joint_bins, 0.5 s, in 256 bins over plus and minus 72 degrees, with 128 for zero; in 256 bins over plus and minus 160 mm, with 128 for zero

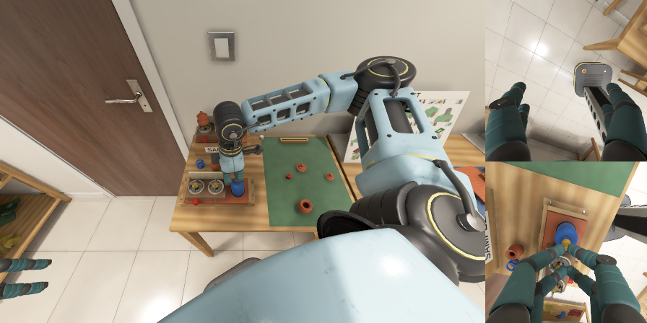R joints 101 48 -106 125 -88 78 88, 379 -134 147, 1 3 -100, -97 23 0, 1, tips 18 -8 131, 19 9 131, -19 6 130, -19 -4 130. L joints 141 99 -118 139 -76 110 -45, 291 331 258, 0 0 -100, 0 -100 0, 112, tips 19 66 131, 19 -66 131, -19 -66 131, -19 66 131. Torso joints 703. Base. Head -28 53. Camera 118 -34 593, 53 -29 -80, -47 -88 0

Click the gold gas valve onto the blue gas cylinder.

126 127 127 127 125 126 128 0 128 133 124 128 121 119 128 121 119 128 135 119 128 128 128 128 128 128 128 255 128 128 128 128 128 128 128 128 128 128 128 128 128 128 128 128 128 128
